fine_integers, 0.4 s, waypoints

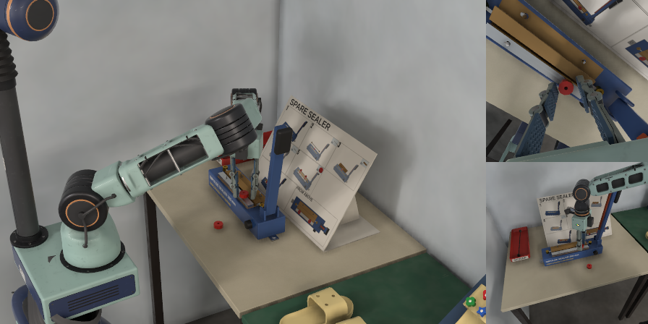R 530 157 893, 1 1 -100, 75 -66 0, 37. Camera -348 -1347 1979, 44 75 -50, 87 -50 0
53024,15688,89256,-28611,-12943,-168,3714

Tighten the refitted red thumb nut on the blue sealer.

53026,15679,89259,-28614,-12938,-168,0
